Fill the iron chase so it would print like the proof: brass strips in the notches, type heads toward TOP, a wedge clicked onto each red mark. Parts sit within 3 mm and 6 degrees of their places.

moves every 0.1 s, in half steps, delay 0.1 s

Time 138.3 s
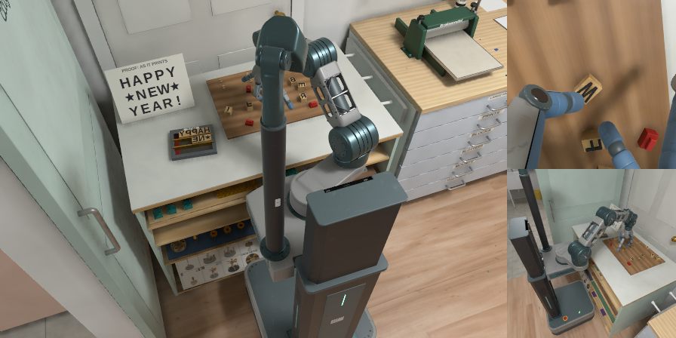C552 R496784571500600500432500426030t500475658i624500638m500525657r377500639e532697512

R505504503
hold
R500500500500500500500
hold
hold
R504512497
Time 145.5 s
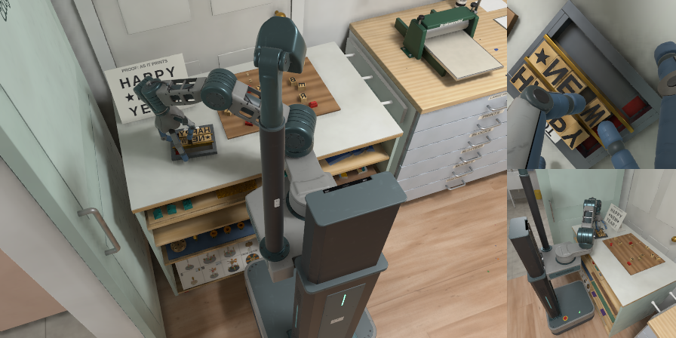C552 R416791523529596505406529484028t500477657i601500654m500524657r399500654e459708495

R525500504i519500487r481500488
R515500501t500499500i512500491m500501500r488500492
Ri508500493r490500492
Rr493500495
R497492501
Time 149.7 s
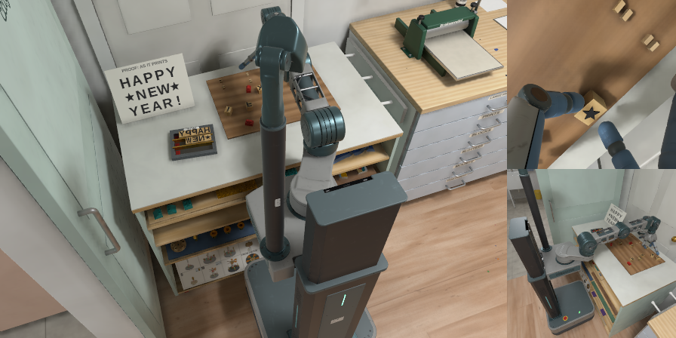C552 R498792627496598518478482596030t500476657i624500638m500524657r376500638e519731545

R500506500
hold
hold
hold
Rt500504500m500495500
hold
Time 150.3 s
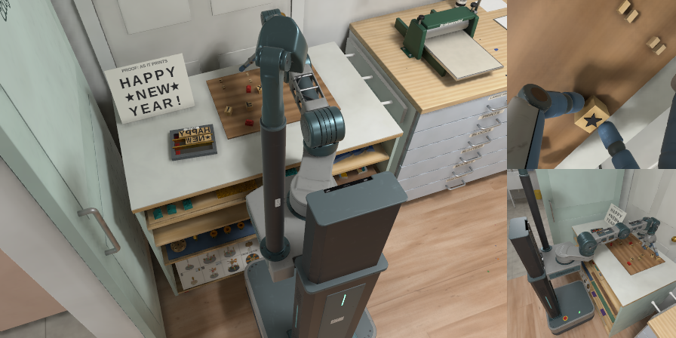C552 R498793627496598517478482596030t500476657i624500638m500524657r376500638e519731545

Rt500504500m500495500
Rt500504500m500495500
Rt500503499m500495498
Rt500508496i497500502m500487493r503500502
Rt500513493i494500505m500479488r506500505
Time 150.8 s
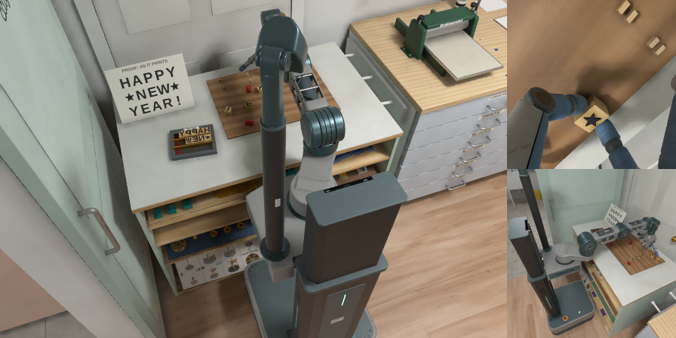C552 R498793627496598517478482596020t500480657i623500639m500519657r377500639e519731545

Rt500514492i493500506m500479488r507500506
Rt500514493i493500505r507500505
R500494500i493500505m500479489r507500505
R500486500i493500505r507500505
R500468500502500501500i493500505r507500505
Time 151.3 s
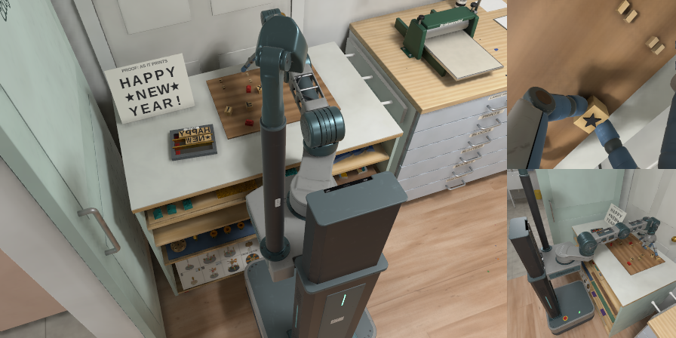C552 R498792627496598518478482596019t500481657i613500647m500518657r387500647e519730545

R499454497504498500500i493500505r507500505
R491458487501494498500i493500504r507500504
R477474470495488497500i493500504r507500504
R452482449489478495500i494500503r506500504e479480485
R434482426484470492500i494500503r506500503e467478477
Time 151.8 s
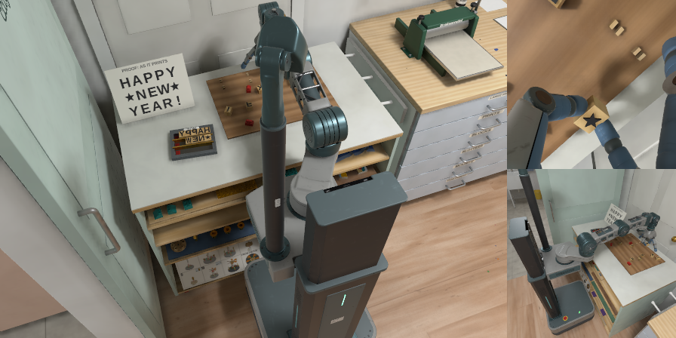C552 R493783621496599515469485594019t500481657i603500653m500518657r397500653e518725542

R421484408482464491500e462476469
R415492403481460493500i496500502r501500500
R417500402485458495500r502500501
R417500402488458496500e478464460
R415500399495460497500e475462452
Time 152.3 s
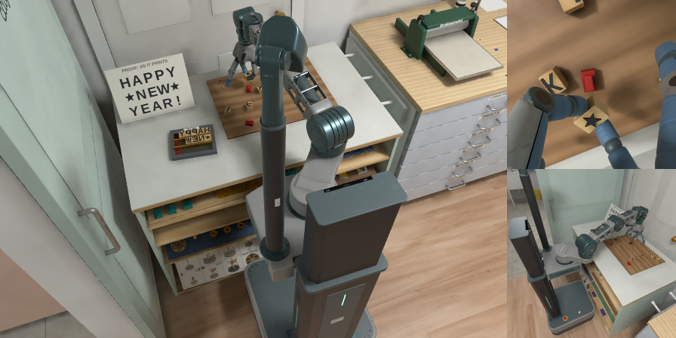C552 R472781595500600501437499578019t500481657i598500656m500518657r402500656e509718533

R414498400498460499500e475474447
R415500401497458501500
R417502402497458501500
R415498403498460499500
R415498401500460500500
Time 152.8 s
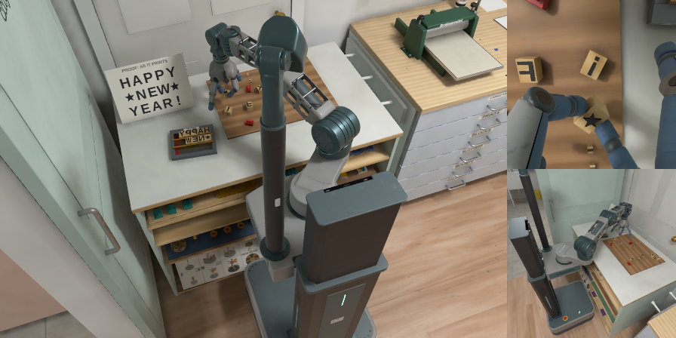C552 R449781569500600500413500549019t500481657i597500656m500518657r403500656e502712519

R414500400499460502500e463494459
R417500402499460502500
R415500401498458499500
R414500400498458499500
R417502402500460500500e449510463
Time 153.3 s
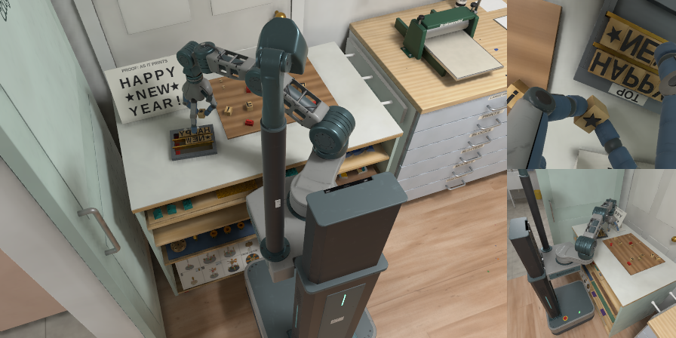C552 R427781543500600500401500513019t500481657i597500656m500518657r403500656e490711508

R422504407500462500500
R432514418500466500500
R441524434499472502500
R462524456499482502500
R478518473499490502500
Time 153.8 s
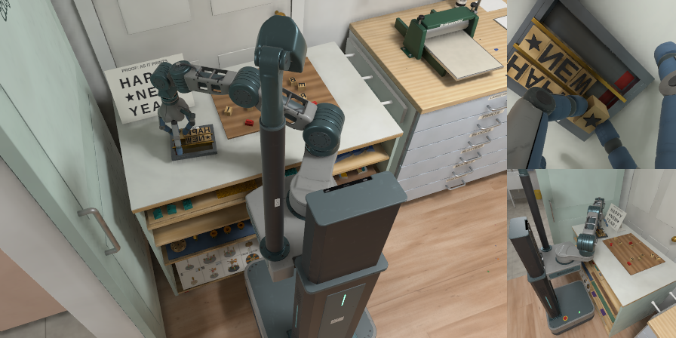C552 R410785523500600500401500485019t500481657i597500656m500518657r403500656e479714501

R490510488500494500500
R497504496500498500500
hold
hold
hold
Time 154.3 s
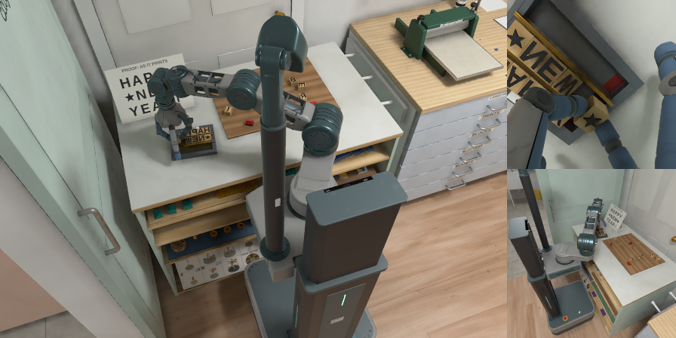C552 R409787522500600500401500483019t500481657i597500656m500518657r403500656e478715500

R500508504489502512500e523492525
R502514505478502525500
R506514505478502520500
R504510502484502510500
R497508501
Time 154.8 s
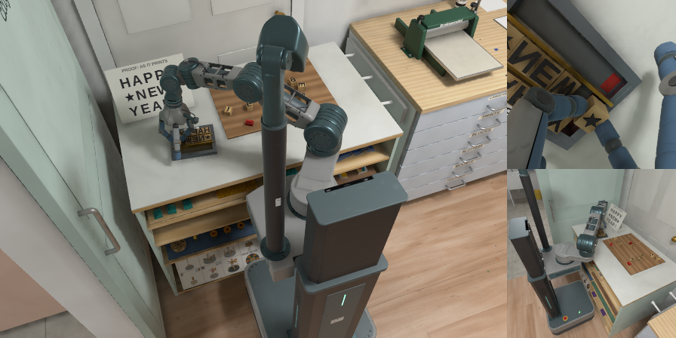C552 R409789522488599488402486485019t500481657i597500656m500518657r403500656e483713507

R499506506
R503508504502500501500
R501510498504498500500
R500510496509500500500
R500506496513500502500
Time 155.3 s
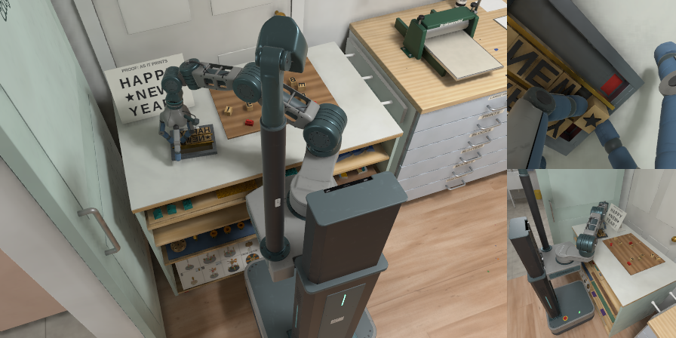C552 R409792522488599490402486485019t500481657i597500656m500518657r403500656e483714506

R502502496514500503500
R501500498511500501500
R501500498506500501500
hold
hold
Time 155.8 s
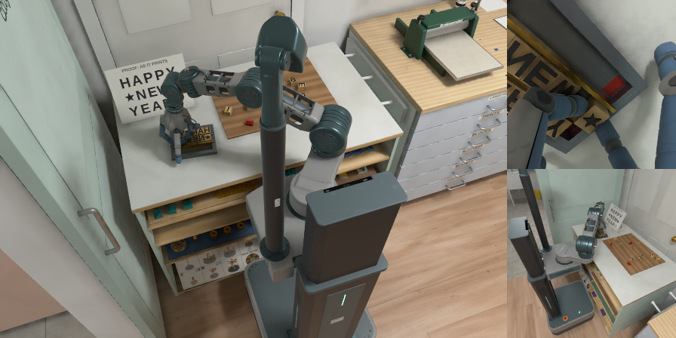C552 R409792522486599498402486484019t500481657i597500656m500518657r403500656e485714501

hold
R495496502505500476500t500511495m500483491
R490490502509500455500t500504498m500493497
R484492496507500454500t500499500m500501500
R491494495505500464500t500497500m500503500
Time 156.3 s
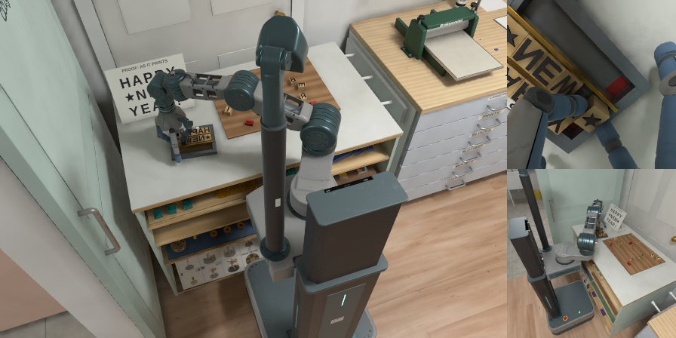C552 R408791522509600501402509483021t500479657i597500656m500519657r403500656e470716499

R510494498506500471500t500497500m500503500
R521496499506500479500
R527498500505500487500t500499500i506500497m500502500r494500497
R529500504i514500492m500502500r485500492
R522502505t500499500i515500491m500502500r482500489
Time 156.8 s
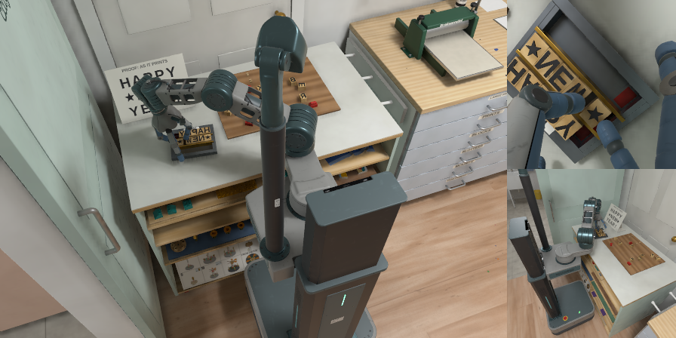C552 R413790522524597504404525484027t500477657i603500653m500523657r397500654e460710496

R513502502i514500491r487500492
Ri510500493r493500495
R500500500r495500496
R494490499
R490484497
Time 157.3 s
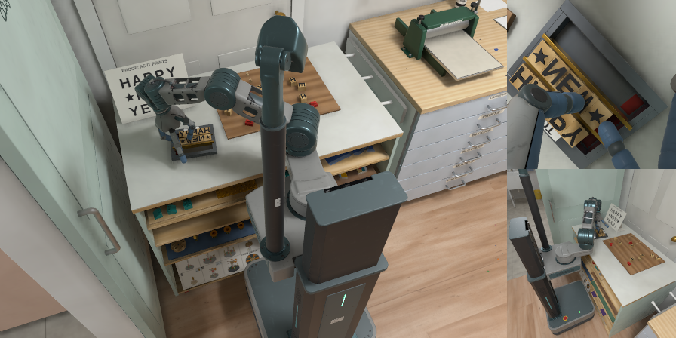C552 R414789523525597504404525484030t500476657i618500644m500524657r383500644e461709496

R490486497i502500498r498500498
Ri504500497r496500497
Ri505500496r496500496
Rr496500496
Ri502500498
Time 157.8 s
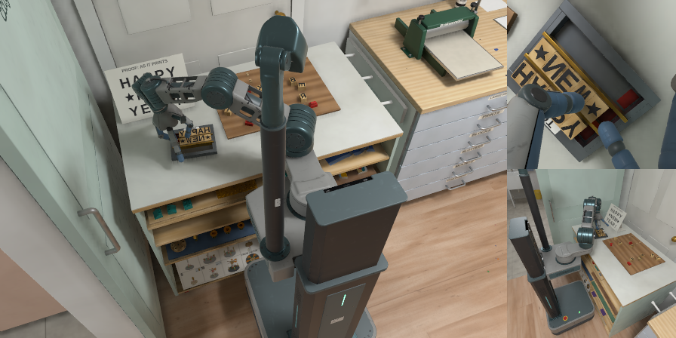C552 R413788522525597504404525484030t500476657i623500639m500524657r378500640e460708495

R508494506501504503500t500487500i501500499m500513500r498500498
R521486515501508507500t500475500i501500499m500525500
R545474536503518513500t500466500m500534500e571500523
R570466556502532519500t500464500m500538500e610504535
R590470570502540523500t500463500m500539500e635516539
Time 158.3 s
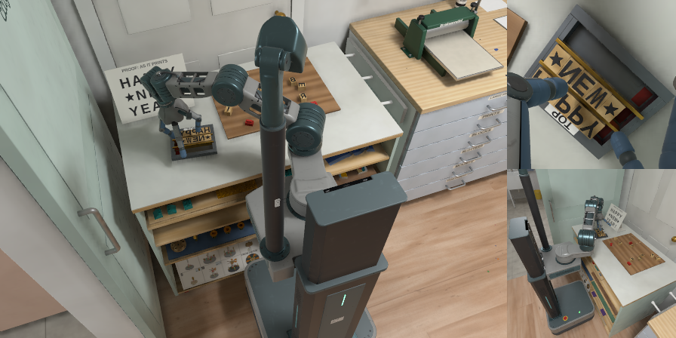C552 R421783529517599503401517497098t500440658i624500638m500557658r376500638e474707499

R603480579501544525500
R604490582500546522500m500516499
R604496582498548517500
R603500584497548510500
R603502584497548505500e575524533
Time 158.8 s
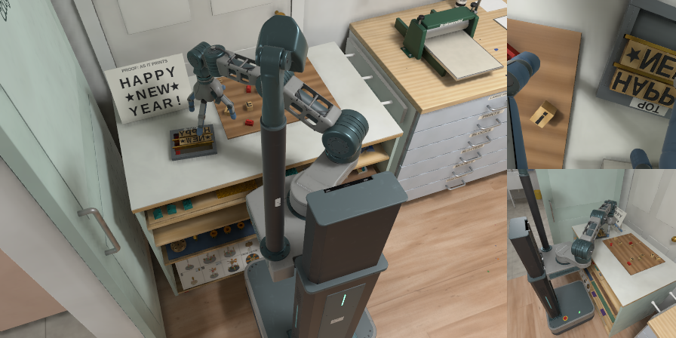C552 R447780550501600501408500539150t500415658i624500638m500585658r376500638e505713507

R602500585499548502500e559518534
R603500584500546500500e554508530
R602500583500546500500e550504534
R602500581500546500500
R602500581500548500500
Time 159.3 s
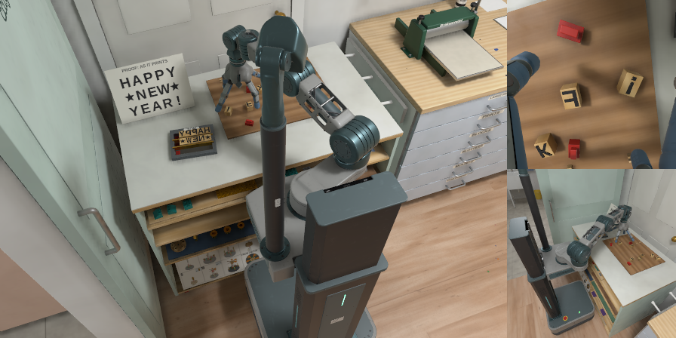C552 R474780572500600500433500574151t500415658i624500638m500585658r376500638e520716516

R600500582500548500500
R600502582500546500500
R602502583500546500500
R602500583500546500500
R600498582500546500500e531496549
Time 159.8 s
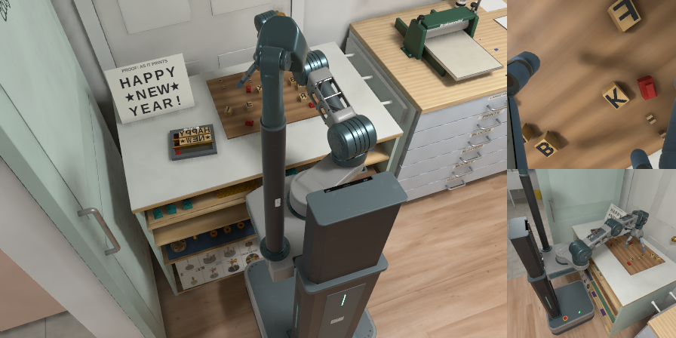C552 R502781594500600499470500595151t500415658i624500638m500585658r376500638e531717529

R598500581501546498500e524498550
R601502580503546499500e519504550
R593510574503542499500e512514547
R578524562504536500500
R555524546507528499500
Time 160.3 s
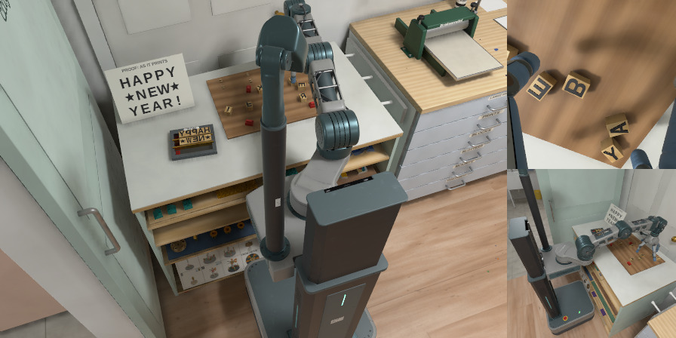C552 R526783614500600500509500600151t500415658i624500638m500585658r376500638e536720542

R538522531507518499500
R520514517505508498500
R507508508
R501502503503500499500
hold
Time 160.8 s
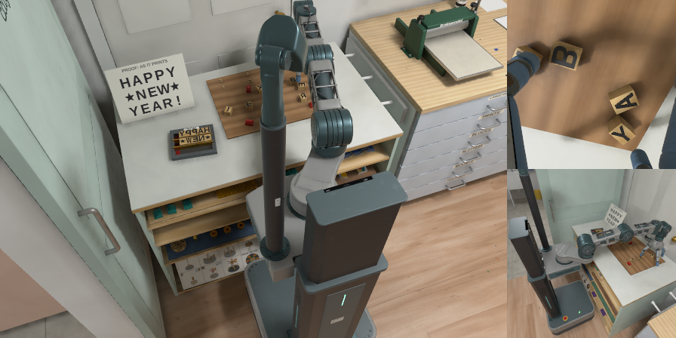C552 R531786618500600504518496598151t500415658i624500638m500585658r376500638e537723544

hold
Rt500496500i503500496m500498502r496500496
Rt500484494
Rt500479491i502500498
Rt500479490m500502500r497500496
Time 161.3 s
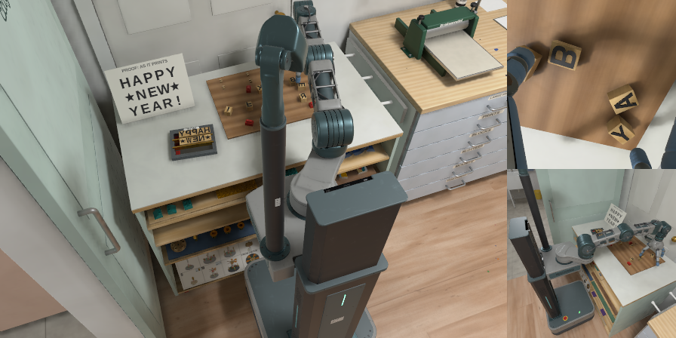C552 R531786618500600504517496598160t500401653i625500637m500583659r373500635e537723544

Rt500482490m500503500
Rt500486491m500504499
Rt500489492m500504499
Rt500491493m500504499
Rt500493495
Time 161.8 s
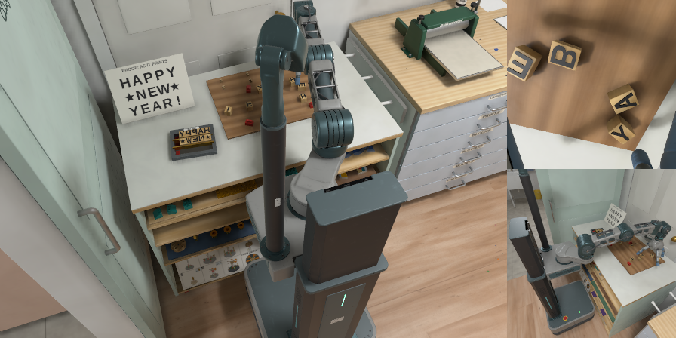C552 R531786618500600504517496598160t500379640i627500635m500588658r371500633e537723544

Rm500503500
Rm500503500
Rm500503499
hold
R500508500
R501520503
R502530505498500499500
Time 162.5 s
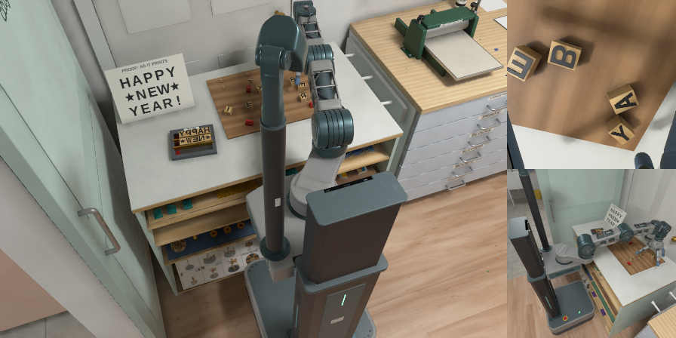C552 R531787618500600504517496598160t500374636i627500635m500593657r371500633e537724544

R501532503
R498526499497500501500
R500514496
R498508490
R495502479
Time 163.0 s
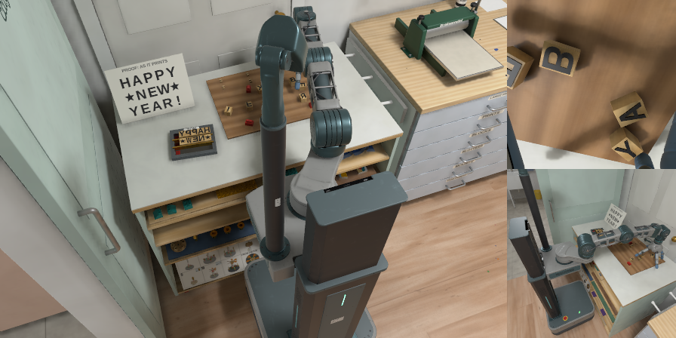C552 R531794618500600502518498598160t500374636i627500635m500593657r371500633e537726544

R495498466
R493498456
R491500451e521476459
R490500445
R492500449
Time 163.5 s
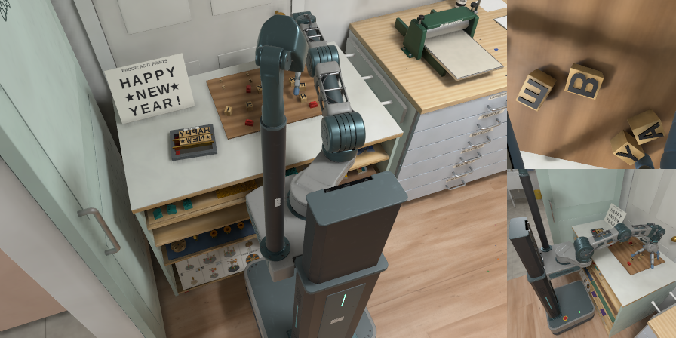C552 R529794608500600503518497598160t500374636i627500635m500593657r371500633e542719534

R492498458
R494500472
R497500487
R501496498
R501492507
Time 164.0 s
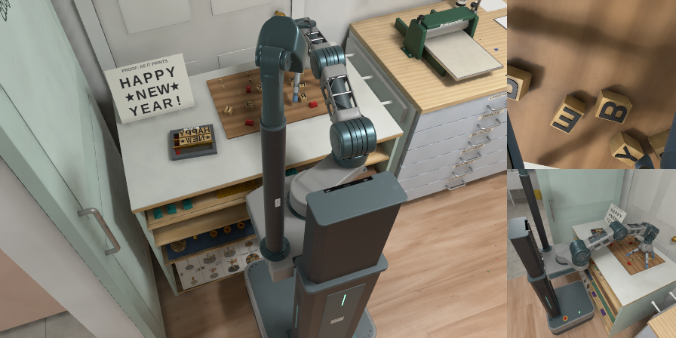C552 R528794600500600503518497598160t500374636i627500635m500593657r371500633e543715529

R500478509
R500460504
R502458501
R500478500
hold
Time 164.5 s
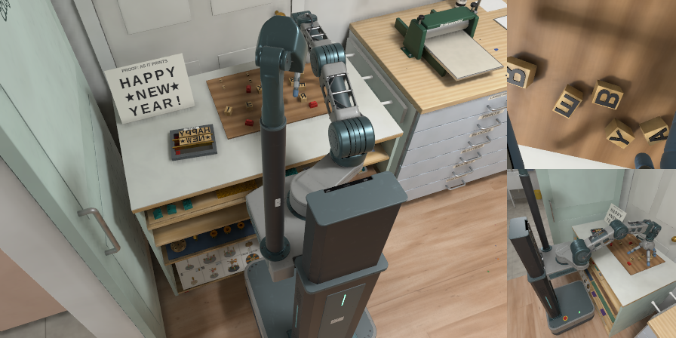C552 R528786601500600503517497598160t500374636i627500635m500593657r371500633e543712530

R500500500
hold
hold
hold
Rt500509507i499500500m500499499
Rt500518514m500487504
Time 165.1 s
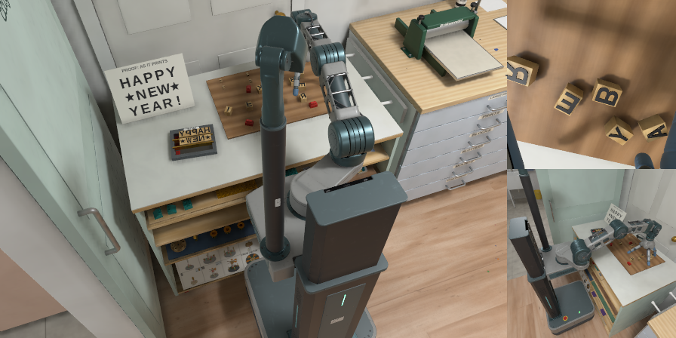C552 R528786601500600503518497598160t500374636i627500635m500593657r371500633e543712530

Rt500519514i499500501
Rt500520512m500487504
Rt500521510m500487503
Rt500521509m500487503
Rt500522507m500487502
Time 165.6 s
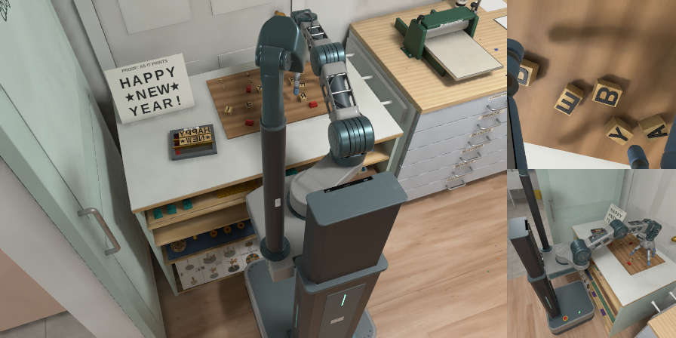C552 R528786601500600503518497598151t500406656i625500637m500576662r371500633e543712530

Rt500522505m500487501
Rt500522504m500487501
Rt500522502m500487501
Rt500522500m500487500
Rt500522499m500487500
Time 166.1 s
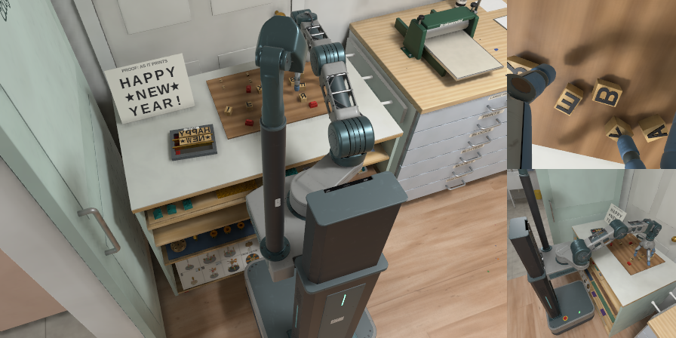C552 R528786601500600503518497598097t500441664i625500637m500557664r371500633e543712530

Rt500522497m500487499
R501498503500506500500t500519496m500487499
R502496505500516500500t500514495m500487498
R501494512500534500500t500509496m500490498
R503490517497556501500m500493498
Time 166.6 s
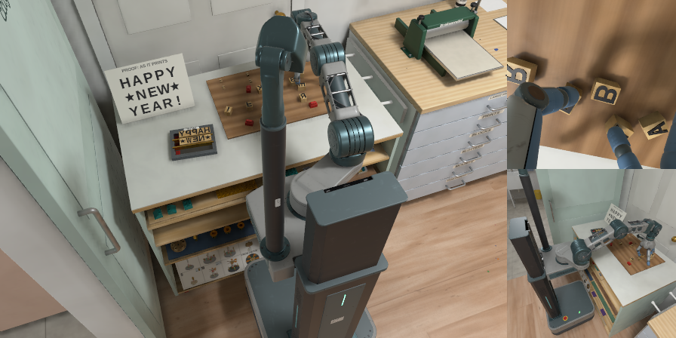C552 R528786602500600503526497597048t500471659i625500637m500538663r371500633e543712531

R504490522496572503500m500495498e495516527
R504494527497580501500m500496498e492522525
R504498527499584502500m500496498
R503500526500584500500m500496498
R505500525500584500500m500496498
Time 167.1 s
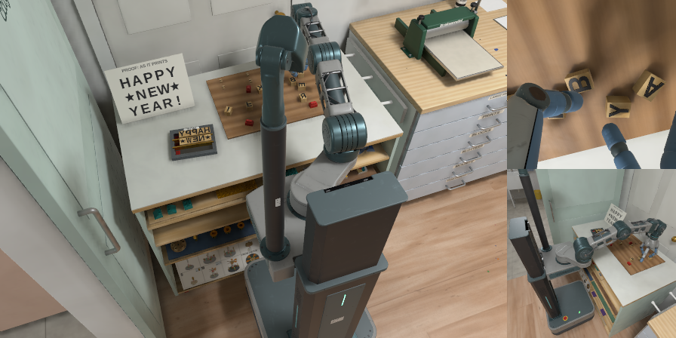C552 R529784608500600500581500558038t500474657i625500637m500530660r371500633e540716538

R505500525500582500500m500497498
R504502522500576500500
R503504520502564501500
R502504514502548501500
R502502510502530501500
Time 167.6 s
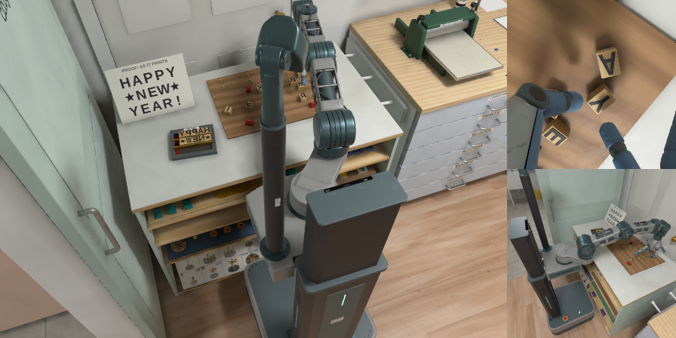C552 R530785614500600500600500495034t500474657i625500637m500527658r371500633e538719542

R500502504501516498500e495512502
hold
hold
hold
hold
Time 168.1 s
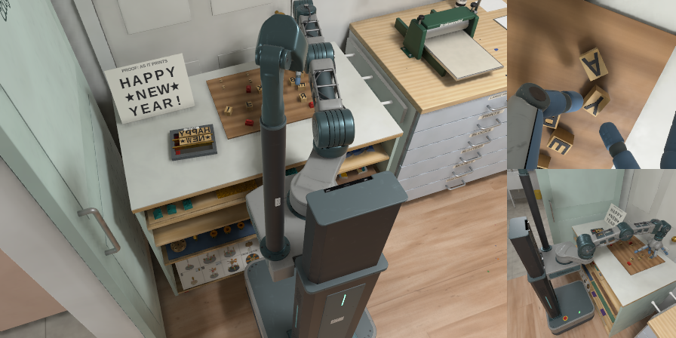C552 R531785615500600501599500484034t500474657i625500637m500527658r371500633e537721543

hold
R503510504499486502500i499500501m500499499r505500505
R505522507499474502500t500505498i497500503m500491496r506500506
R505532507500480500500t500500501i499500501m500499500r505500505
R503532504500490500500t500506497i497500503m500490496r505500505
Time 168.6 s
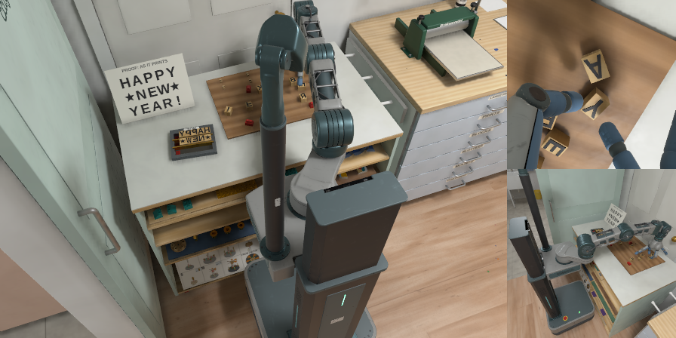C552 R531788616500600500600500495027t500476656i624500638m500523656r375500637e538723544

R502522501t500512494i494500505m500481491r507500506
R502514501t500502499i500500501m500498499r501500500
Rt500495503i502500498m500508504r497500498
Rt500494504m500510505
Rt500499501i501500499m500500501r498500499
